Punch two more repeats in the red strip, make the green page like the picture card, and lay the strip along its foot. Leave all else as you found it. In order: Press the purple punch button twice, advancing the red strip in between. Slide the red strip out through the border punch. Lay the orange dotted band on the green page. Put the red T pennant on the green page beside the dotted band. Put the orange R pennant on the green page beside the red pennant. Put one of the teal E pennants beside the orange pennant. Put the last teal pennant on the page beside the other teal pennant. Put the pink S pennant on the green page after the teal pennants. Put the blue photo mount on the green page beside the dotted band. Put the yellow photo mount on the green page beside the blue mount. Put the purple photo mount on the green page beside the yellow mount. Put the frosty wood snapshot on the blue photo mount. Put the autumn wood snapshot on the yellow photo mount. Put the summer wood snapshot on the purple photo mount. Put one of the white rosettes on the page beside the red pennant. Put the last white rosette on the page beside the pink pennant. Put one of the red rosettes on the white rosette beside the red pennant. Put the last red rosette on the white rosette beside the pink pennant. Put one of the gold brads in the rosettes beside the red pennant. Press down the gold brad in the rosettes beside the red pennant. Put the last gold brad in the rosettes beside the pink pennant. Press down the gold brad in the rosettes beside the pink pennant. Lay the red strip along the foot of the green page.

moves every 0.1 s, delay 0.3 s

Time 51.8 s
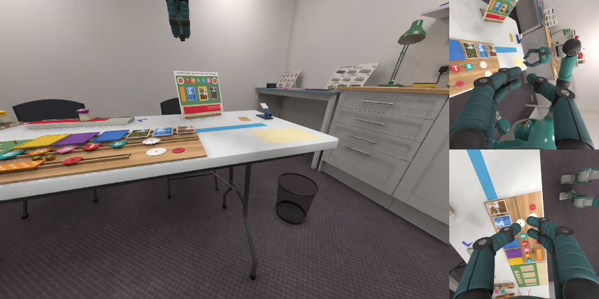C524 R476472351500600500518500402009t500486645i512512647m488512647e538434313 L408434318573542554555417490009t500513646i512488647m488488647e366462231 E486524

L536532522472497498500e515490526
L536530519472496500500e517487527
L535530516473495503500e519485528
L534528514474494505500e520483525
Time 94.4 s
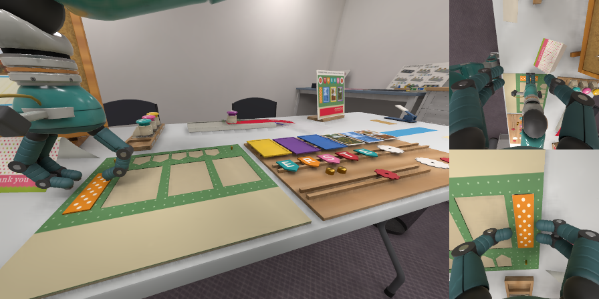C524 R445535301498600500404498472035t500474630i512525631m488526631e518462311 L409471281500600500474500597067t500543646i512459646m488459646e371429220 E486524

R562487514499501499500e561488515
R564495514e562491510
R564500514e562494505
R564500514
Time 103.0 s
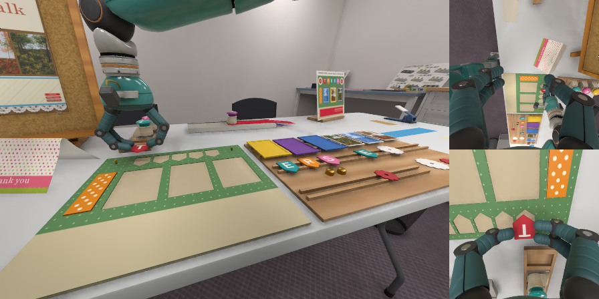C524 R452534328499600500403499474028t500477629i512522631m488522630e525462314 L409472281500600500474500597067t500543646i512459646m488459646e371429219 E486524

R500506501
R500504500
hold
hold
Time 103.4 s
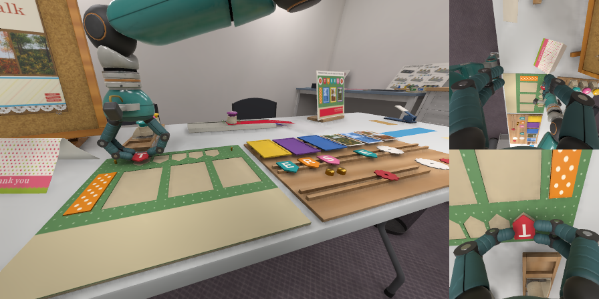C524 R451539328498600501403499474028t500477629i512522631m488522630e524466314 L409471281500600500474500597067t500543646i512459646m488459646e371429219 E486524

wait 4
R500501501500499500500
R500502501500498500500
R500502500
R500502500
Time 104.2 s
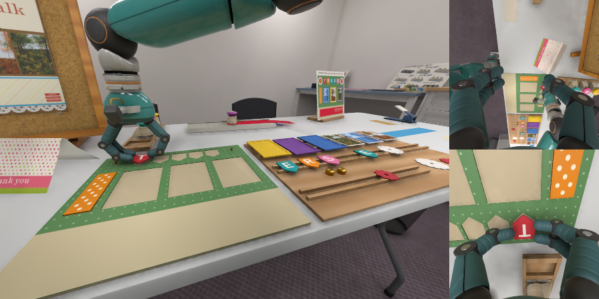C524 R451539328498600501403498474028t500477629i512522631m488522630e524466314 L409471281500600500474500597067t500543646i512459646m488459646e371429219 E486524

hold
R500501500
hold
hold
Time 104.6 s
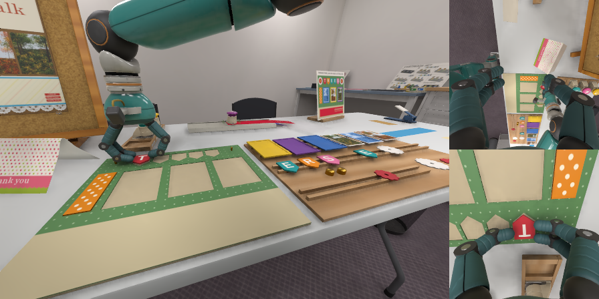C524 R451540328498600501404498472028t500477629i512522631m488522630e524467314 L409471281500600500474500597067t500543646i512459646m488459646e371429219 E486524

hold
hold
R499500500
hold
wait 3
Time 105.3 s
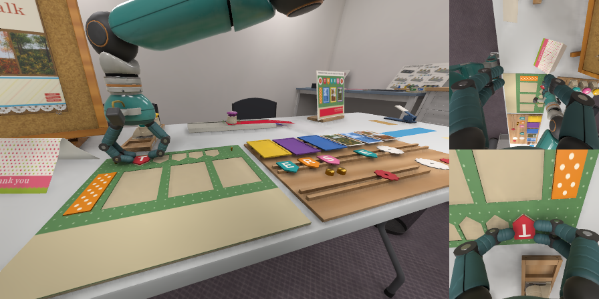C524 R451540328498600501404498472028t500477629i512522631m488522630e524467313 L409471281500600500474500597067t500543646i512459646m488459646e371429219 E486524

hold
Rt500501500
Rt500499500i500499500m500499500
Rt500498500i500502500m500502500
Rt500497500i500503500m500503500
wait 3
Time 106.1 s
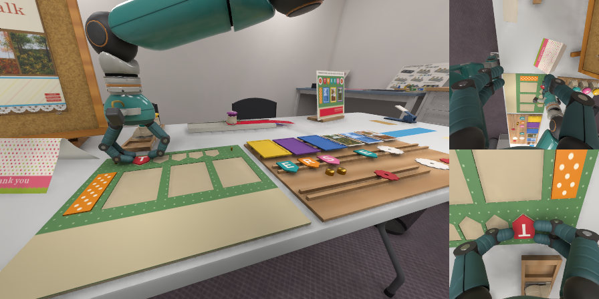C524 R451540328498600501404498472028t500476629i512522630m488522630e524467313 L409471281500600500474500597067t500543646i512459646m488459646e371429219 E486524

hold
R500492500t500499500i500501500m500501500
R502482500
R511469500i500501500
R522461499e526474510
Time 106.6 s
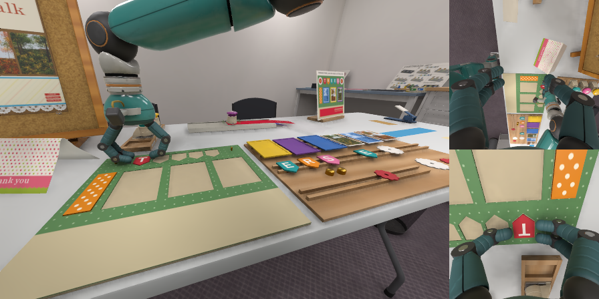C524 R451540328498600501404498472033t500474630i512525631m488525630e524467313 L409471281500600500474500597067t500543646i512459646m488459646e371429219 E486524

R538464498e540472512
R552474497499500499500e552479512
R560484496e560484509
R563495496e561492505
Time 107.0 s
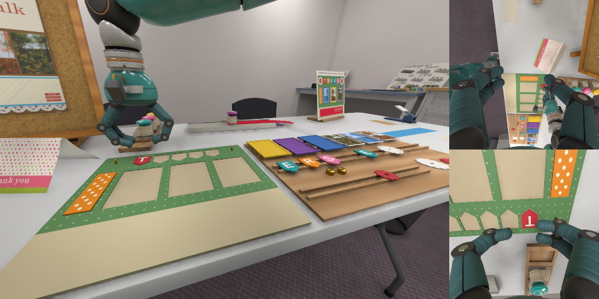C524 R456528328498600501404498472035t500473630i512526631m488525630e530459316 L409471281500600500474500597067t500543646i512459646m488459646e371429219 E486524

R563498496499501500500e561494500
R564501496e562496495
R563500496e559496490
R562500496e557495485
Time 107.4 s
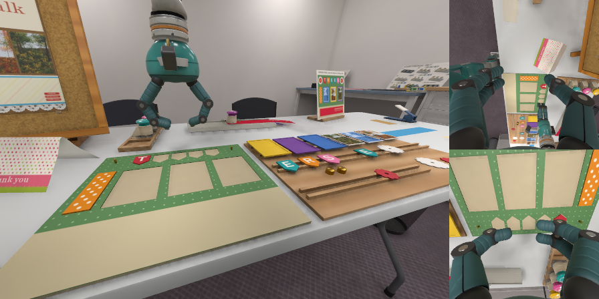C524 R480520327498600501404498472035t500473630i512526631m488525630e555452320 L409471281500600500474500597067t500543646i512459646m488459646e371429219 E486524

R563502496e558496480
R562501496e555497475
R563505496e554498470
R560511496499501499500e548497468
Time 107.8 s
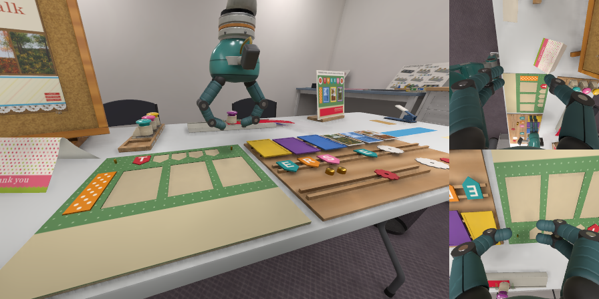C524 R507520325498600501404498473035t500473630i512526631m488525630e582450316 L409471281500600500474500597067t500543646i512459646m488459646e371429219 E486524

R551520497e538502472
R540527498e526505479
R524526499e514506489
R510520499
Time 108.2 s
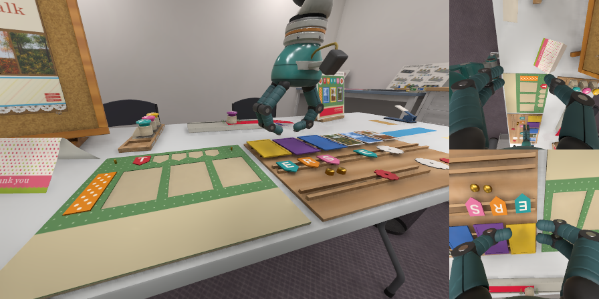C524 R534523324498600500404498474035t500473630i512526631m488525630e605448303 L409471281500600500474500597067t500543646i512459646m488459646e371429219 E486524

R503514500500500500500
R500509500
R500506500
R500504500
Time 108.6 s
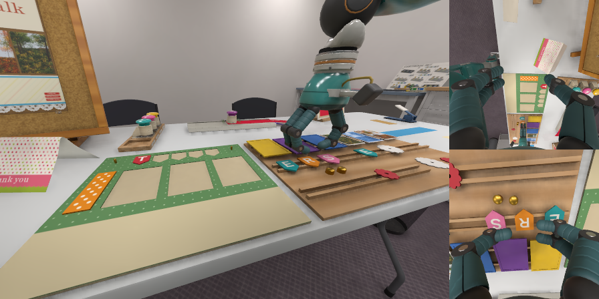C524 R546533323499600500403499474035t500473630i512526631m488525630e613451298 L409471281500600500474500597067t500543646i512459646m488459646e371429219 E486524

hold
hold
hold
hold
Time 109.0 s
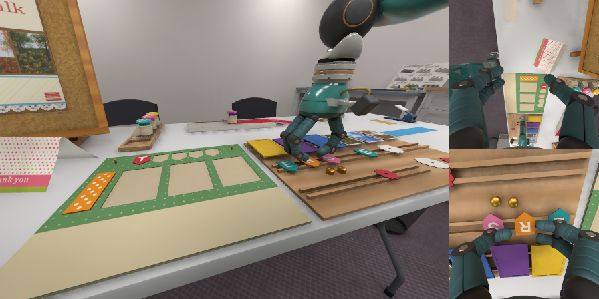C524 R546536323498600500403498474035t500473630i512526631m488525630e613452298 L409471281500600500474500597067t500543646i512459646m488459646e371429219 E486524

hold
R499501499
R498502499
R498504498500500499500
R499505499
R500506500
R500505500
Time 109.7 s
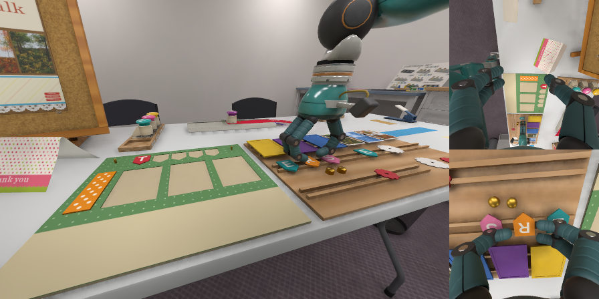C524 R546537323499600500403499474035t500473630i512526631m488525630e612452299 L409471281500600500474500597067t500543646i512459646m488459646e371429219 E486524

hold
R500500500
hold
hold
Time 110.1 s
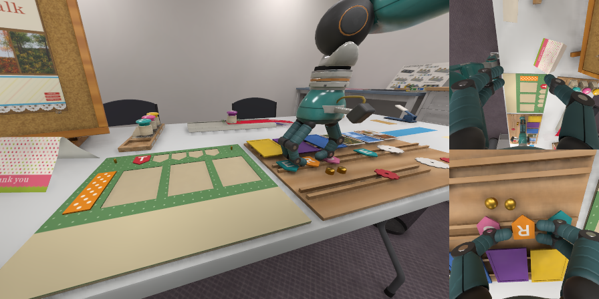C524 R545539323499600500403499474035t500473629i512526631m488525630e612453299 L409471281500600500474500597067t500543646i512459646m488459646e371429219 E486524

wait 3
Rt500505500i500495500m500495500
hold
Ri500495500m500495500
Rt500498500i500495500m500500501
Rt500500499i500499499m500499499
R500501500
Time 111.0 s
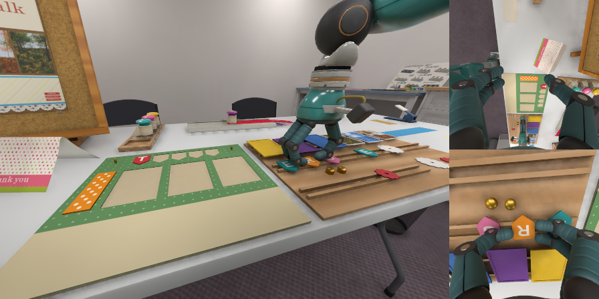C524 R545538323499600500403499474029t500477629i512523631m488522631e612453299 L409471281500600500474500597067t500543646i512459646m488459646e371429219 E486524

Rt500503499i500499499m500498499
R500501500i500499500
hold
R500502500
hold
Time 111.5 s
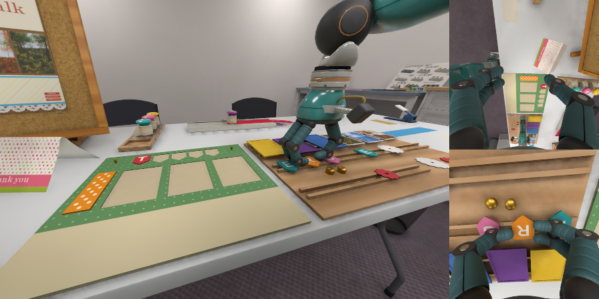C524 R545538323499600500403499474028t500476629i512521630m488521630e612453299 L409471281500600500474500597067t500543646i512459646m488459646e371429219 E486524

R500501500
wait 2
R500495500
R499488500
R493476501
R485467502
R468467503
R451472505
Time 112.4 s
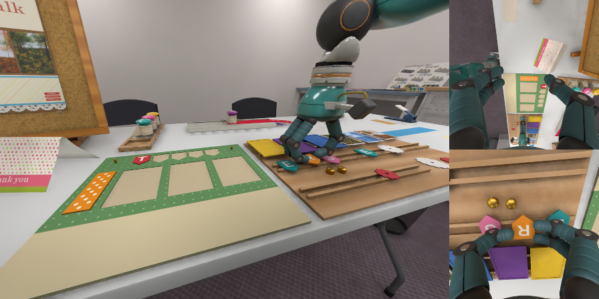C524 R545536322499600500403499474028t500476629i512521631m488521630e612452299 L409471281500600500474500597067t500543646i512459646m488459646e371429219 E486524

R440483507e451497533
R436492507e443499533
R435497507e440504528
R434499507e438506523
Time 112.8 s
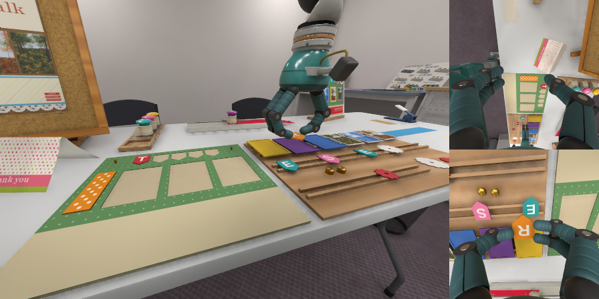C524 R532523324499600500403499474028t500476629i512521631m488521630e603450305 L409471281500600500474500597067t500543646i512459646m488459646e371429220 E486524

R434500507e437506517
R433501507e437506511
R434503507501500501500e437506505
R436509506e438510500
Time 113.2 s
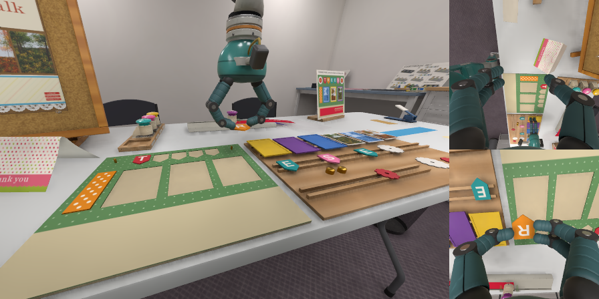C524 R504520327500600499403499474028t500476629i512521631m488521630e578450317 L409471281500600500474500597067t500543646i512459646m488459646e371429220 E486524

R444520506e445515496
R453527505
R471530504
R486528503
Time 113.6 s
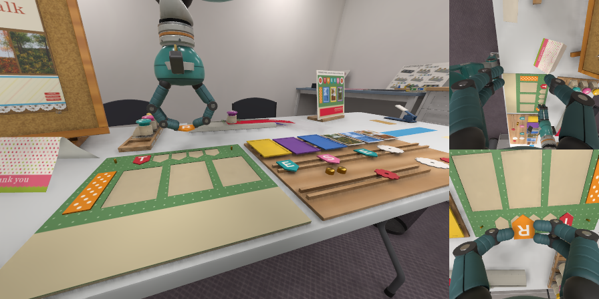C524 R476522329499600499403499474028t500476629i512521631m488521630e549454320 L409471281500600500474500597067t500543646i512459646m488459646e371429220 E486524

R496521502
R499513501
R500509500
R500507500
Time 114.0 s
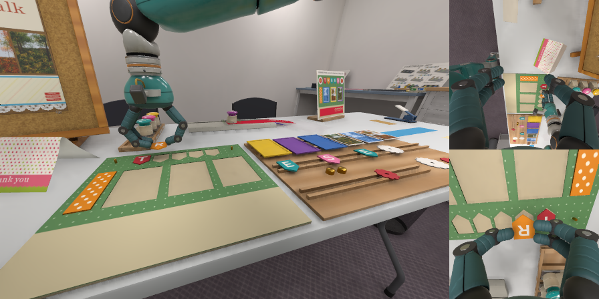C524 R461534331499600499403499474028t500476629i512521631m488521630e534462317 L409471281500600500474500597067t500543646i512459646m488459646e371429219 E486524

R500504500
hold
hold
hold
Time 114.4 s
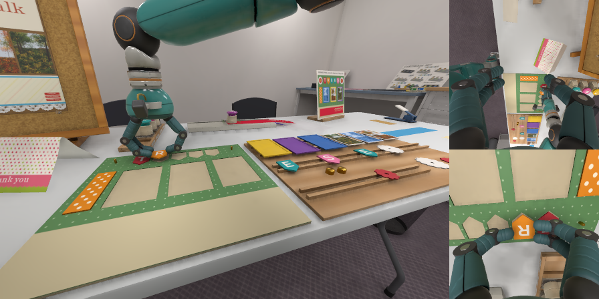C524 R461538331499600500403499474028t500476629i512521631m488521630e533465317 L409471281500600500474500597067t500543646i512459646m488459646e371429219 E486524

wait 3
R501502501500499501500
R501503502500498501500
R501503501
R500503500
hold
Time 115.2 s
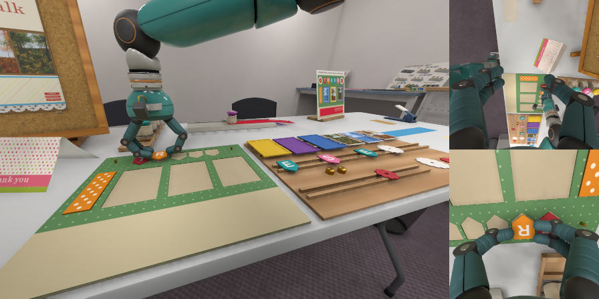C524 R461539331498600500404498474028t500476629i512521631m488521630e534465317 L409471281500600500474500597067t500543646i512459646m488459646e371429219 E486524

hold
hold
hold
hold
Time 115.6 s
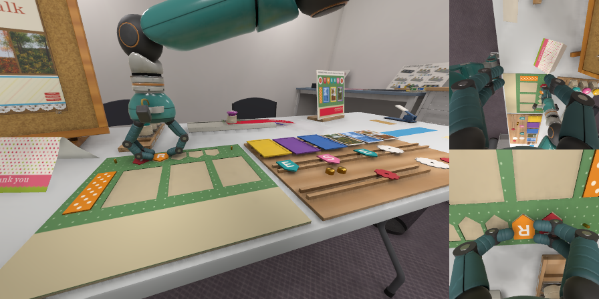C524 R461540331498600500404498472028t500476629i512521631m488521630e534466317 L409471281500600500474500597067t500543646i512459646m488459646e371429219 E486524

Rt500501500i500499500
Rt500499500i500499500m500499500
Rt500498500i500502500m500502500
Rt500497500i500503500m500503500
Rt500498500i500504500
Rm500502500
hold
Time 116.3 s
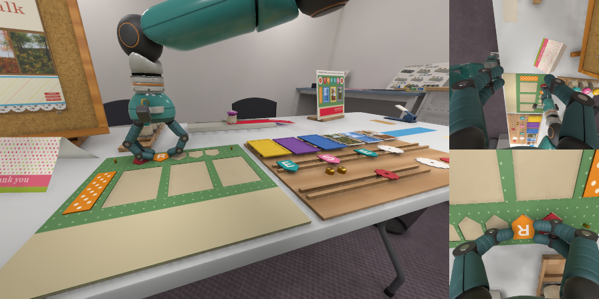C524 R461540331498600500404498472028t500476629i512521631m488521630e534466317 L409471281500600500474500597067t500543646i512459646m488459646e371429219 E486524

Rm500501500
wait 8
Rt500506500i500495500m500495500
hold
Ri500495500m500495500
Ri500495500m500495500
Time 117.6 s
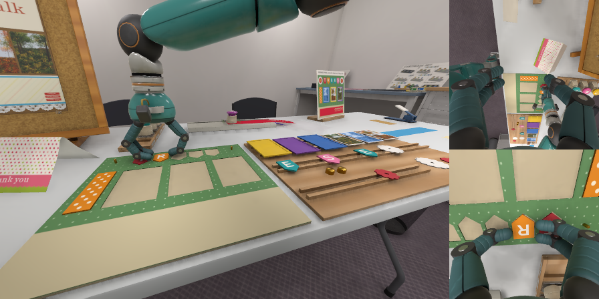C524 R461540331498600500404498472034t500474629i512525631m488525630e534466317 L409471281500600500474500597067t500543646i512459646m488459646e371429219 E486524

Rt500502500i500496500
Rt500502500
Rt500499500
Rt500500499i500498500m500499500
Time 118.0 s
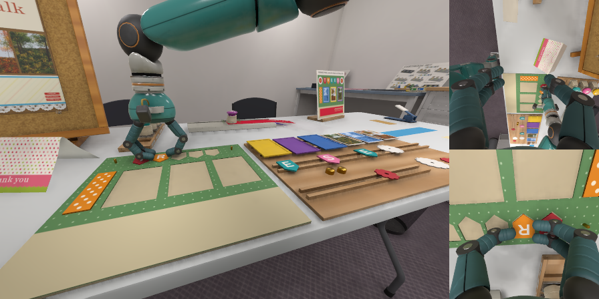C524 R461540331498600500404498472023t500479629i512519631m488519630e534466317 L409471281500600500474500597067t500543646i512459646m488459646e371429219 E486524

Ri500499500
Rt500501500
hold
Rt500502501i500501500
hold
hold
R500500501
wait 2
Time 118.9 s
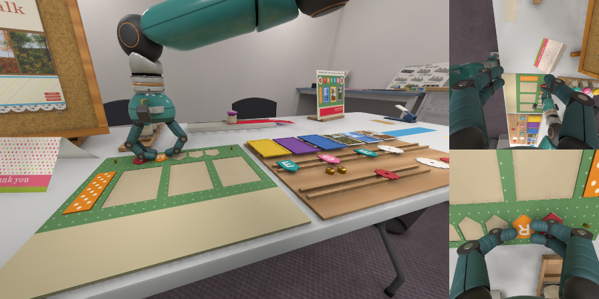C524 R461540331498600500404498472017t500482630i512516631m488516630e534466317 L409471281500600500474500597067t500543646i512459646m488459646e371429219 E486524

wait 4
R500500500501500499500
R501500501
hold
hold
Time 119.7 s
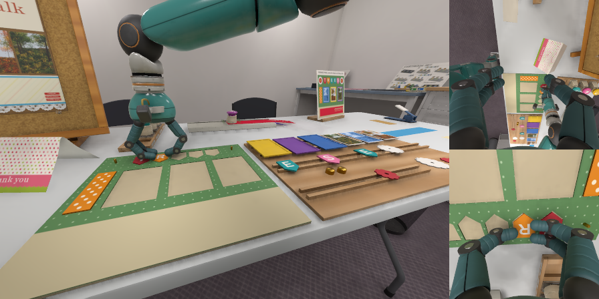C524 R461540331498600500404498472017t500482630i512517631m488516630e534466317 L409471281500600500474500597067t500543646i512459646m488459646e371429219 E486524

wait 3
R500500501
hold
hold
R500500500
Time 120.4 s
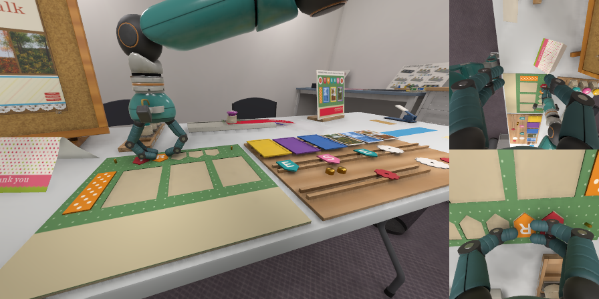C524 R461540332499600501404499472017t500482630i512517631m488516630e534466317 L409471281500600500474500597067t500543646i512459646m488459646e371429219 E486524

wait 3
Rt500492500i500508500m500509500
hold
Rm500507500
hold
hold
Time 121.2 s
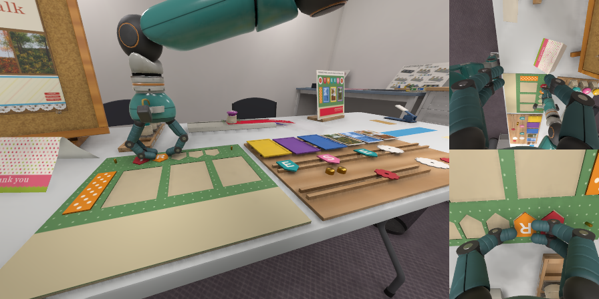C524 R461540332499600501404499472024t500479630i512520631m488520630e534466317 L409471281500600500474500597067t500543646i512459646m488459646e371429219 E486524

hold
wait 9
R501492500t500499500i500501500m500501500
R503481500
R512468498m500501500e515478504
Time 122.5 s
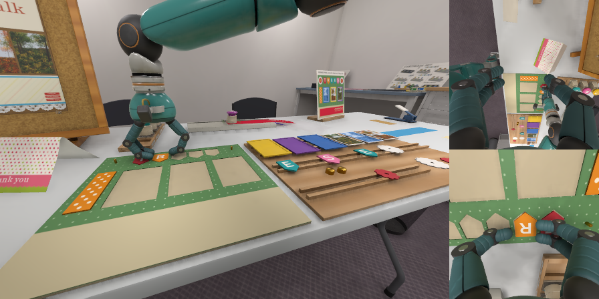C524 R461540332499600501404499472033t500474630i512525631m488525631e534466317 L409471281500600500474500597067t500543646i512459646m488459646e371429219 E486524

R523460495e528471505
R540464493499501500500
R554475490
R562488488
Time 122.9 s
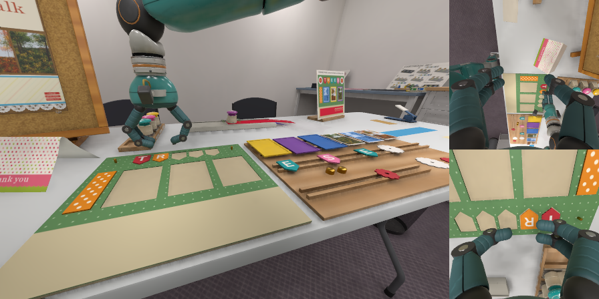C524 R465530331499600501404499472035t500473630i512525631m488525631e537461318 L409471281500600500474500597067t500543646i512459646m488459646e371429219 E486524

R563494488e564490496
R564499488e562492491
R564501487e560494486
R564504487e560496481
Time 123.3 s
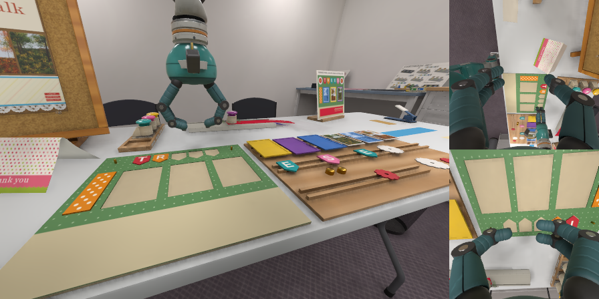C524 R488521327498600501404498473035t500473630i512526631m488526631e559453320 L409471281500600500474500597067t500543646i512459646m488459646e371429219 E486524

R562508488e558497476
R556518489499501500500
R546526491
R528527495499500499500
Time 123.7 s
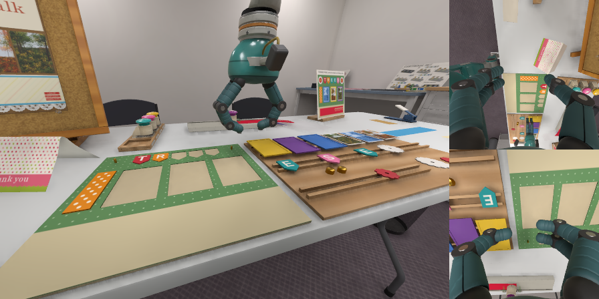C524 R516521322498600501404499473035t500473630i512526631m488526631e586449314 L409471281500600500474500597067t500543646i512459646m488459646e371429219 E486524

R514523498
R504516499
R501511500
R500507500
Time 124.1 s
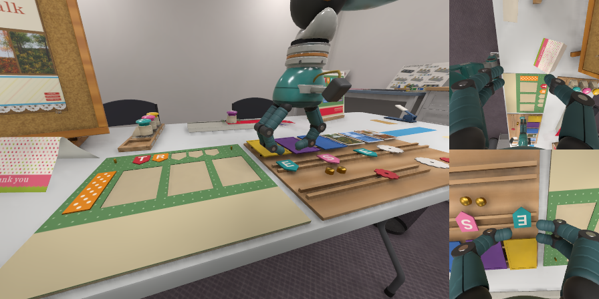C524 R532532319498600500404498474035t500473630i512526631m488526631e603452306 L409471281500600500474500597067t500543646i512459646m488459646e371429219 E486524

R500504500
R500502500
hold
hold
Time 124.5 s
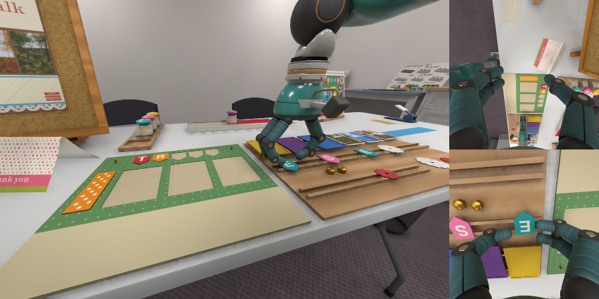C524 R533536319499600500404499474035t500473630i512526631m488526631e603454306 L409471281500600500474500597067t500543646i512459646m488459646e371429219 E486524

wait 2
R499501499
R499502498
R499503497
R499504499
R499506500
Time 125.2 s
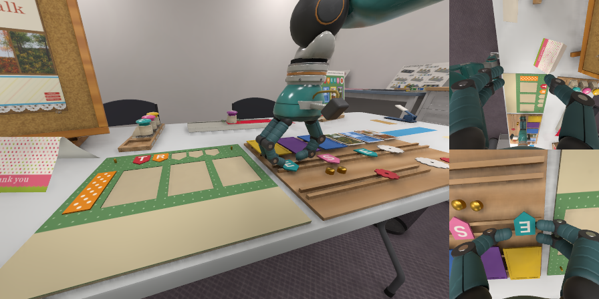C524 R533536319499600500403499474035t500473630i512526631m488526631e603455306 L409471281500600500474500597067t500543646i512459646m488459646e371429219 E486524

R500505500
hold
R500500500
Ri500501500
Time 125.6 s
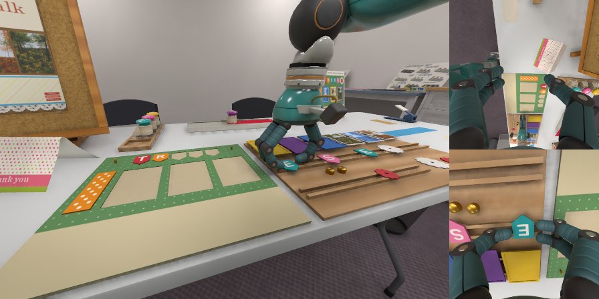C524 R532538318499600500404499474035t500473630i512526631m488526631e603456307 L409471281500600500474500597067t500543646i512459646m488459646e371429219 E486524

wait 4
R501500500t500505500i500495500m500496500
Rm500495500
Ri500495500
Rt500498500i500495500m500500501
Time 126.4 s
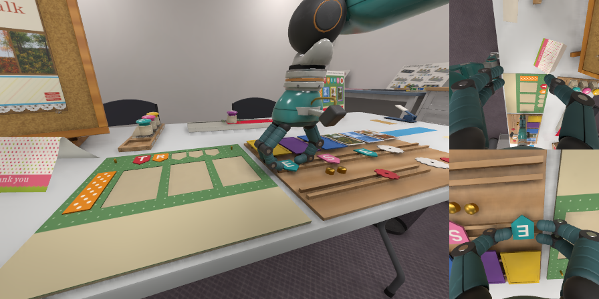C524 R532539318499600500404499474035t500473630i512526630m488525630e603456307 L409471281500600500474500597067t500543646i512459646m488459646e371429219 E486524

Rt500500499i500499499m500499499
R500501500
Rt500503499m500498499
R500501500
Rt500502500i500499500
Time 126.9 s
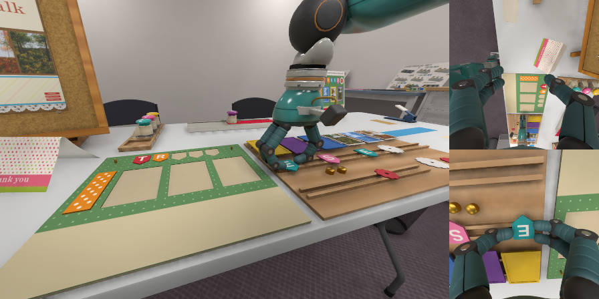C524 R532538318499600500404499474029t500476630i512521631m488522631e603456307 L409471281500600500474500597067t500543646i512459646m488459646e371429219 E486524

Ri500498500
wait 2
R500496500
R499489500
R495478501
R488469504
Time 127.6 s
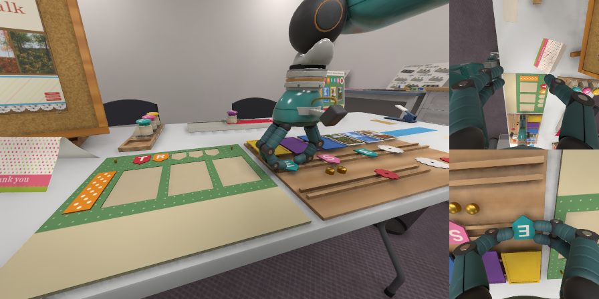C524 R532538318499600500404499474028t500476629i512521630m488522630e603456307 L409471281500600500474500597067t500543646i512459646m488459646e371429220 E486524

R472467508
R456471512
R446481515e451494524
R440490516
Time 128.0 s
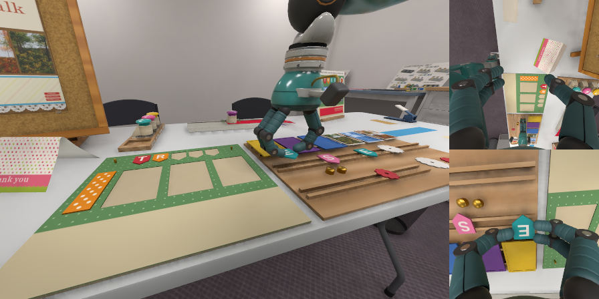C524 R530530319499600500403499474028t500476630i512521630m488521630e602453307 L409471281500600500474500597067t500543646i512459646m488459646e371429220 E486524

R439496516
R438500516
R440507516501500501500
R442513515e441512505
